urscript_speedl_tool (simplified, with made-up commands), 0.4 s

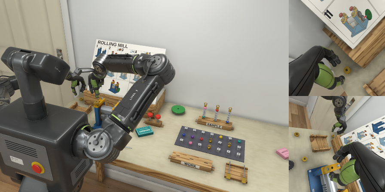R -227 614 1062, 0 100 0, -45 0 89, 35, tips 15 22 124, 24 72 126, 6 71 126, -10 40 66, -21 39 60. L -383 760 1329, -1 100 0, -58 -1 -82, 34, tips 15 -22 124, 23 -71 125, 6 -71 125, -10 -40 66, -21 -39 60. Base. Camera 821, 1 51 86, 100 -2 0

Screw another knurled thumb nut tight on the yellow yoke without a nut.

right: speedl(in_tool([0.000, 0.000, 0.000, 0.00, 0.00, 0.00]), a=5)
right: rq_move(163)
right: set_thumb([0.000, 0.000, 0.000])
right: set_index([0.000, 0.000, 0.000])
right: set_middle([0.000, 0.000, 0.000])
right: set_ring([0.000, 0.000, 0.000])
right: set_little([0.000, 0.000, 0.000])
left: speedl(in_tool([0.014, -0.007, 0.031, 0.00, 0.00, 0.00]), a=5)
left: rq_move(161)
left: set_thumb([0.000, 0.000, 0.000])
left: set_index([0.000, 0.000, 0.000])
left: set_middle([0.000, 0.000, 0.000])
left: set_ring([0.000, 0.000, 0.000])
left: set_little([0.000, 0.000, 0.000])
set_base([0.000, 0.000, 0.000])
